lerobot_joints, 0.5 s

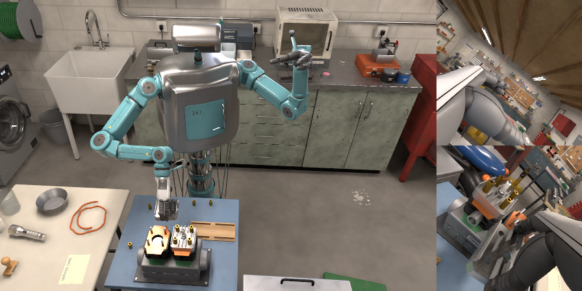R joints 38 53 -49 121 24 -88 74, 459 -286 968, 0 0 -100, 93 -38 0, 89, tips 15 -2 124, 21 101 125, 4 102 125. L joints 75 22 -4 108 56 -69 85, 512 151 1552, 27 -96 5, -92 -28 -27, 96, tips 15 12 123, 21 -106 124, 4 -106 125. Torso joints 392. Base. Camera 1383 -418 2015, -73 28 -62, 36 93 0
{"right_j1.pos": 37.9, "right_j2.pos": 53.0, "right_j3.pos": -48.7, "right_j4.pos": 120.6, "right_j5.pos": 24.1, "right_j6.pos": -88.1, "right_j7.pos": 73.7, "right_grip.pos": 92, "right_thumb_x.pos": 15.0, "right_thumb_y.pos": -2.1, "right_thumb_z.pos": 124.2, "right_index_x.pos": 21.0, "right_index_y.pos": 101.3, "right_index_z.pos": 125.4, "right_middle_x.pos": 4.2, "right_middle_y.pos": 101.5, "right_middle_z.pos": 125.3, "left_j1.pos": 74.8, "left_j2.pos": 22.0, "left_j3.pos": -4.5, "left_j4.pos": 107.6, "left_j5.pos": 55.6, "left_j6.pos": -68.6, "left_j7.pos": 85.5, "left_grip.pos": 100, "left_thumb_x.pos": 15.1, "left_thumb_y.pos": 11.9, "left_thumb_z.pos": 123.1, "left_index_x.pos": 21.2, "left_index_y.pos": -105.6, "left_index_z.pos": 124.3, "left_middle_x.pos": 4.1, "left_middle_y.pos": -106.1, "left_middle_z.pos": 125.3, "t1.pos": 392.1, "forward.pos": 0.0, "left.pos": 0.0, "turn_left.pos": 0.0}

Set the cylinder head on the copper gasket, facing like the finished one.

{"right_j1.pos": 49.9, "right_j2.pos": 49.3, "right_j3.pos": -45.0, "right_j4.pos": 100.1, "right_j5.pos": 32.2, "right_j6.pos": -83.1, "right_j7.pos": 59.0, "right_grip.pos": 77, "right_thumb_x.pos": 18.0, "right_thumb_y.pos": 45.0, "right_thumb_z.pos": 118.3, "right_index_x.pos": 20.2, "right_index_y.pos": 71.1, "right_index_z.pos": 128.1, "right_middle_x.pos": 4.1, "right_middle_y.pos": 84.6, "right_middle_z.pos": 125.3, "left_j1.pos": 74.5, "left_j2.pos": 22.0, "left_j3.pos": -4.4, "left_j4.pos": 107.8, "left_j5.pos": 55.7, "left_j6.pos": -68.6, "left_j7.pos": 85.5, "left_grip.pos": 100, "left_thumb_x.pos": 15.1, "left_thumb_y.pos": 11.9, "left_thumb_z.pos": 123.1, "left_index_x.pos": 21.2, "left_index_y.pos": -105.6, "left_index_z.pos": 124.3, "left_middle_x.pos": 4.1, "left_middle_y.pos": -106.1, "left_middle_z.pos": 125.3, "t1.pos": 393.6, "forward.pos": -0.1, "left.pos": 0.1, "turn_left.pos": 0.0}
